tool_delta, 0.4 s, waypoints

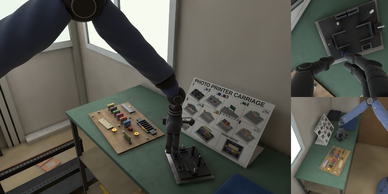R 121 676 779, 0 100 -1, -20 -1 -98, 26, tips 0 -25 176, 15 23 176, -15 23 178. Base. Camera 736, 0 47 88, 100 1 0

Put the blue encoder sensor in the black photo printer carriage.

R499498496500500500496t500503500i500499502m500497500 B500500500
